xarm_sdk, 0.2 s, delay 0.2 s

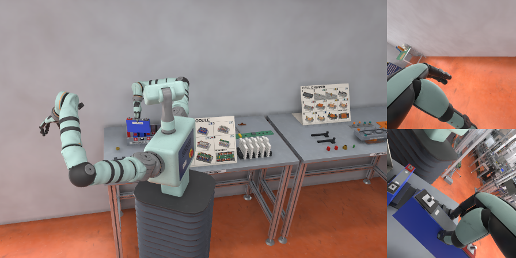R 375 -410 226, 0 1 -100, -19 98 1, 12, tips 13 23 104, 13 57 105, 6 38 52. L 400 298 527, 0 0 -100, -100 0 0, 81, tips 13 10 103, 18 -89 104, 3 -90 105. Base. Camera -461 1245 1287, 23 -82 -52, -95 -30 4
right.set_servo_cartesian([374.9, -410.0, 226.4, 179.7, 0.0, -168.9])
right.set_gripper_position(125)
right.move_thumb(13.2, 23.0, 104.3)
right.move_index(12.7, 56.9, 104.8)
right.move_middle(5.6, 38.1, 52.4)
left.set_servo_cartesian([399.7, 297.9, 527.2, -179.7, 0.1, -90.1])
left.set_gripper_position(850)
left.move_thumb(12.7, 10.3, 103.3)
left.move_index(17.8, -89.0, 104.3)
left.move_middle(3.4, -89.5, 105.2)
base.move(0.0, 0.0, 0.0)

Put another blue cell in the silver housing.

right.set_servo_cartesian([362.0, -466.9, 233.7, 179.9, -0.1, -197.5])
right.set_gripper_position(0)
right.move_thumb(14.9, 42.4, 97.7)
right.move_index(15.3, 39.1, 98.9)
right.move_middle(5.6, 37.7, 53.0)
left.set_servo_cartesian([399.3, 298.4, 527.2, -179.7, 0.1, -90.1])
